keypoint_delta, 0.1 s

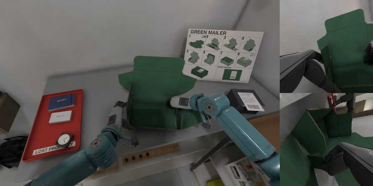R 183 532 411, 12 79 61, -98 -2 22, 0, tips 15 38 123, 21 49 125, 4 51 123. L -48 499 315, 40 78 48, 30 38 -87, 96, tips 15 10 124, 21 -104 125, 4 -103 126. Base. Head 0 48. Camera 1410, 0 74 67, 100 0 0

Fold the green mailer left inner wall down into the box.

R501507502501503495501503495t508531484i497474485m501494497 L501500501498499504501503496t500499500i501502501m500500500
